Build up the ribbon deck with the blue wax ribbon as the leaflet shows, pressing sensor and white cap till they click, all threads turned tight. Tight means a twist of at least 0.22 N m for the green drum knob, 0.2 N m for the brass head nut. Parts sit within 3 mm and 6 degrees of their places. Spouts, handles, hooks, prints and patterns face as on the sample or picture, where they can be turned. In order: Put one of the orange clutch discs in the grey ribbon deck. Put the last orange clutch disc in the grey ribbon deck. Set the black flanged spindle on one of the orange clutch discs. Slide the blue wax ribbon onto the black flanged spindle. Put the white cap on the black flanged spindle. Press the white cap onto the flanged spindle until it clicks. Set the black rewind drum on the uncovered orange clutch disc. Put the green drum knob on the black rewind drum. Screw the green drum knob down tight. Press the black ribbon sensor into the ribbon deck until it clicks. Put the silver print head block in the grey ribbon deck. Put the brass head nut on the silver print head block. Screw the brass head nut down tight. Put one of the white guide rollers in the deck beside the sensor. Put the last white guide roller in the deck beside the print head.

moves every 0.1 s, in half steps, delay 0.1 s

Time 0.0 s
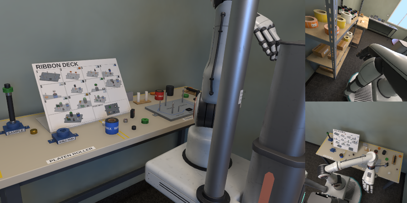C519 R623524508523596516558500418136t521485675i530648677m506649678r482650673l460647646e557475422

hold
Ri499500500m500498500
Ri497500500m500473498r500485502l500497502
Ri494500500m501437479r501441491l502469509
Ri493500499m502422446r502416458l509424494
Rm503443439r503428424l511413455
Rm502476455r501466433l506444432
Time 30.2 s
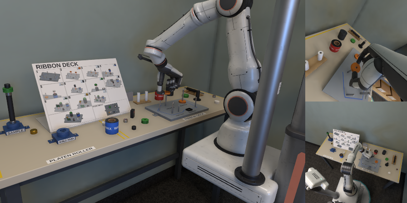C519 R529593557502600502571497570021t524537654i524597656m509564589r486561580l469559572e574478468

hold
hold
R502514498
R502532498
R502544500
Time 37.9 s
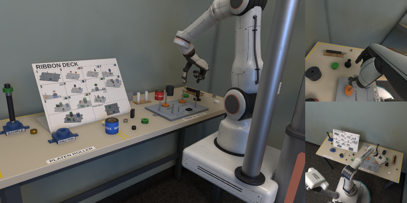C519 R571578589490594533596500528038t522524677i521606678m509561606r486557594l470556584e585477469

R549526536516524502500t500501500i500496500m500500499
R540532529514520500500i500498500m500501500
R529536521512516500500t499500500i500499500
R518536512508510501500t500506499i500495499m500500499r500500499l500500499
R509528505504506499500t500504500i500499500m499500500r500500501l500500501
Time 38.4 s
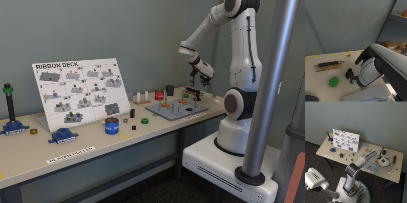C519 R582587598495589545600500510033t521528677i522603678m509562605r486557594l470556584e583479477

R504518499t500504499i500496499m500500499r500500499l501500500
Rt500499500i500502500m500500501r500500501l500500501
R500500498502500500500
hold
hold
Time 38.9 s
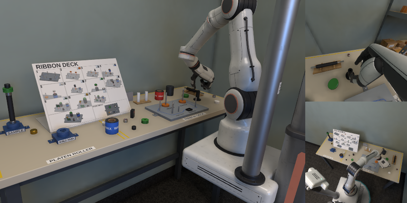C519 R583590598496588547600500508029t521531676i522601678m509562605r486557594l470556585e582480479

R500508512t500503500i499497500
R499518524t500504500
R499530522i500496500
R498534512t500503500i500496500
R499530504t500503500i500496500
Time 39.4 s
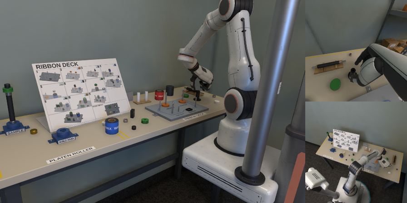C519 R583595602496588547600500508024t522535676i522599678m509562605r486557594l470556585e580482485

R500522500
R500510498t499500500r500500499
Rt500504499i500495499m500500498r500500497l501500498
Rt500499500i499500500m499500500r500500499l501500500
Rt500503500i500496500m500500499r500500499l500500499
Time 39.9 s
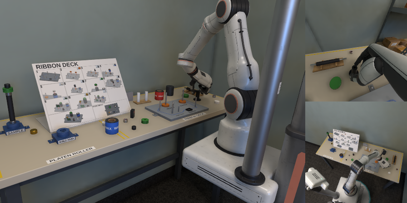C519 R582599603496588547600500508018t521538676i522594678m509562604r486557593l470556584e580483487

R502498500t500499501i500500501m500500501r500500502l500500501
Rt500503501i500496500
Rt500503500i500495500
Rt500505500i500494500
Rt500505500i500495500
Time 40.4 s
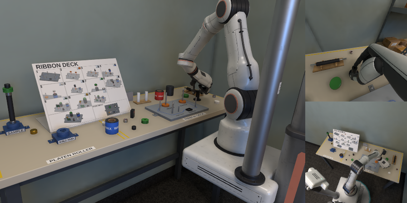C519 R582599603496588547600500508013t522541676i522590678m509561605r486557594l470556585e580483487

Ri501495500
Rt500504500i501494500
Rt499500500i500499500
Rt500506498i500494498m500500499r500500498l500500499
Rt501511497i501490496m500500496r500500496l501500496
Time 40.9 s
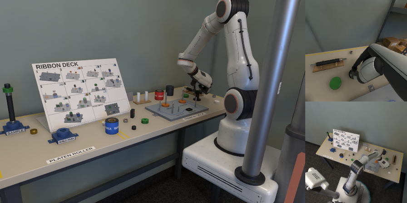C519 R582599603496588547600500508008t521544677i522586678m509562605r486557594l470556585e580483487

Rt502516496i502486495m500500495r500500496
Rm500500495r500500496l501501496
R500498498t502515496i502487496m500500495r500500496l501501496
Rm500500496r500500496
Rm500500496r500501496l500501497
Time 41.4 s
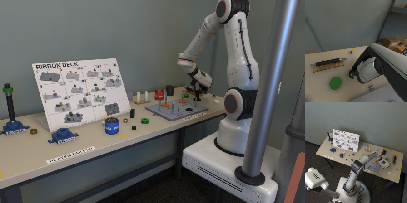C519 R582599603496588547600500508007t521545676i522585678m509562597r486557587l470557578e580483487

R500496498i502486496m500500496r499501496l500501497
R500480498
R500460498500502500500m500500496r499501496l500501497
R497438494500504500500m500500496l500501497
R493424489500506500500
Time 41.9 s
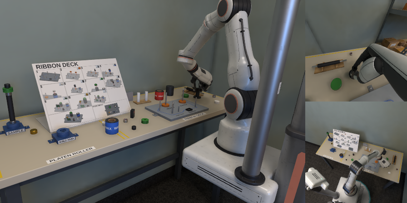C519 R582592603497588547600500507007t521546676i522585678m510562592r486558582l469558574e581482483

R483416480500508500500m500501497r500502498l500501498
R472414469500510500500
R454430453498510500500
R442452443498510500500m500501500r499502499
R438476437500510500500
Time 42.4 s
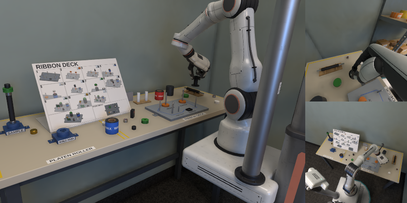C519 R572572593501588547600500498007t521546676i522585678m510564589r486560580l469560572e581478473

R438492437500510500500
R445500445500508500500
R452502452498506500500
R461502461498504502500
R470502470498502502500
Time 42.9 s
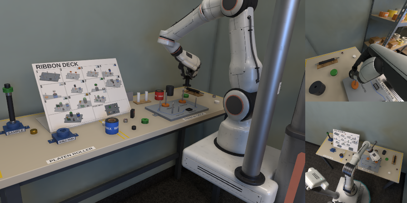C519 R558571579505588547600499491007t521546676i522585678m510564589r485561579l469560572e579478470

R483508478
R490510487
hold
hold
R502500500
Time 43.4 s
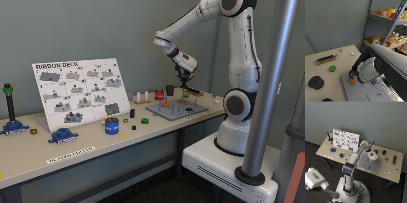C519 R555573576504588547600500491007t521546676i522585678m510564589r485561579l469560572e578478469

hold
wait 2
R502500498
R502504498
R500506498
R500508500
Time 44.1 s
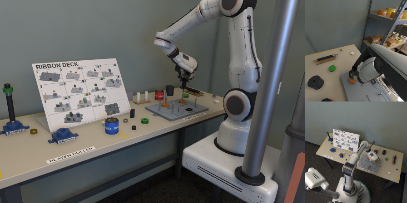C519 R555574576504588547600500491007t521546676i522585678m510564589r485561579l469560572e578478470

R502508500
R502508498
R502508498
R502508498
R502506500
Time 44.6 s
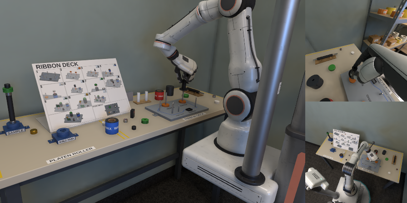C519 R555576576504588547600500491007t521546676i522585678m510564589r485561579l469560572e577478470

hold
hold
hold
R500514498
R500530498
R500542500
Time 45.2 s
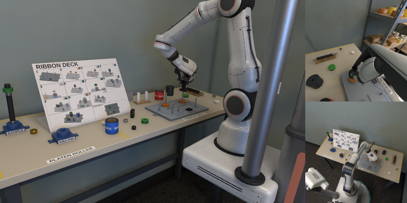C519 R555579576504588547600500491007t521546676i522585678m510564589r485561579l469560572e576479472

R502542500
R502544498
R502542498
R502534498
R502524498
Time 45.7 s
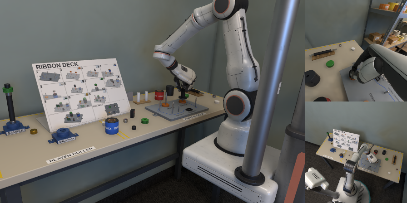C519 R555591576504588547600500491007t522545676i522585678m510564589r485561579l469560572e573481476

R502510498
hold
R502500498
hold
Rt502511497i502490497
Rt501504499i501496499
R502502498t500499500i500501500
Rt499499500i499501500
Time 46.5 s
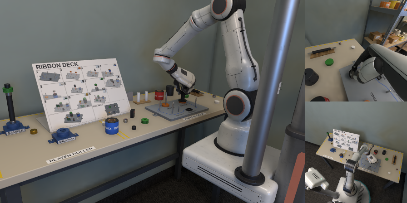C519 R555594576504588547600500491009t522544677i523585678m510564589r485561579l469560572e572481477

R500500500t499498500i499502500
Rt499498500i499502500
R500496500t500494500i500507500m500499502r500499502l500499502
R502482500t500490500i500512500m499501505
R502464500t500489500i500513500m499500507r500497509l501497507
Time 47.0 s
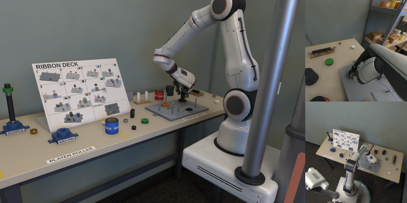C519 R555593576504588547600500491016t522540677i522591678m510564590r485560580l468559573e572481476

R502448498t500493500m500496508r500498506l502496506
R502440498500502500500m500498509l501498508
R502442500r501498505l501499505
R502448500m500502505l500501504
R502458500m500500503r500499504l501500503
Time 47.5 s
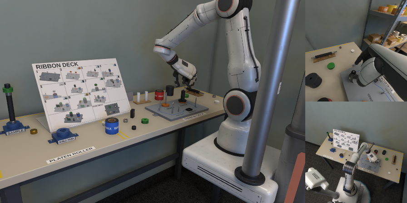C519 R555579576504588546600500491030t521531677i522602678m509562602r486557589l469555582e577479471

R500464500r500500502
R502482498r500501502
Rm500500501r500501502
hold
R500498500
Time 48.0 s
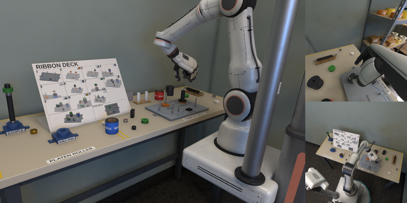C519 R555574576505588547600500490030t521531677i522602678m509562605r486557594l470555585e578478470

B500501500
B498507500
B494519500
B490533499
B487544499
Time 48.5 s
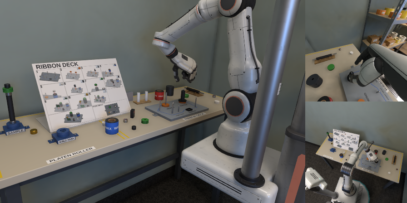C519 R552574569504589546600500490030t521531677i522602678m509562605r486557594l470555585e574478463

R499498496 B485552499
B484557499
B483558499
B483556499
B485550499
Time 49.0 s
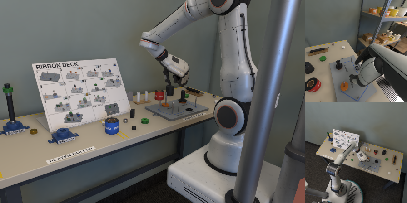C519 R537573542505588547599500490030t521531677i522602678m509562605r486557594l470555585e559478436

B488541499
B491530500
B495517500
hold
hold
